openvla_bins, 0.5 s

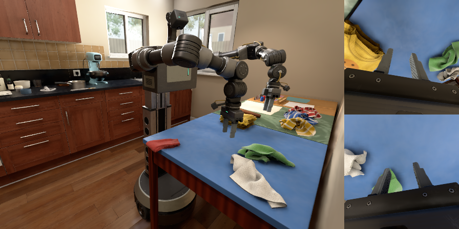R 271 86 772, -2 94 33, -25 -33 91, 50. L 548 -30 928, -13 97 20, -14 18 -97, 39. Base. Camera 1266, 2 -94 -33

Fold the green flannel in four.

134 128 128 129 135 131 116 128 128 128 128 128 128 90 128 128 128
